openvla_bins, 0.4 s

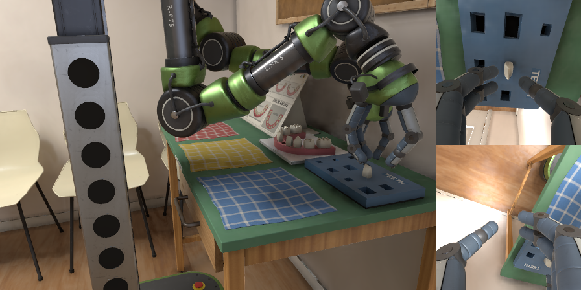R 266 17 564, 4 95 30, -67 -20 72, 27, tips 0 -22 145, 12 21 146, -12 22 146. L 366 23 823, 4 95 30, 96 -12 25, 26, tips 0 22 146, 12 -21 147, -12 -21 147. Base. Camera 1147, -4 -95 -30

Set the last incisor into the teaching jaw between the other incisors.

128 128 128 128 128 128 53 128 128 128 128 128 128 128 128 128 128 140 132 128 128 128 54 128 128 128 128 128 128 128 128 128 128 128 128
